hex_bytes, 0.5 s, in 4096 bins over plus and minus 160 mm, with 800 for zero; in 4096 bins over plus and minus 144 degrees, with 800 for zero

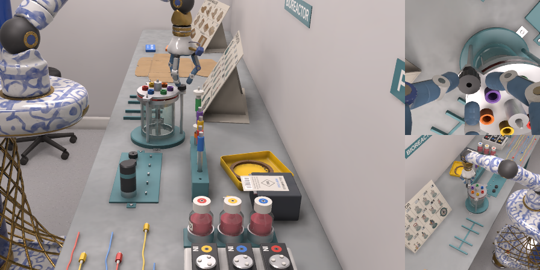R -55 459 1454, 0 100 0, -98 0 -18, 33, tips 0 -25 147, 21 12 147, -21 12 147. Base. Camera 668, 1 41 91, 100 -3 0

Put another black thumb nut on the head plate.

B44BE17407FA7FE4E5C31800800800800800800800800800800800800
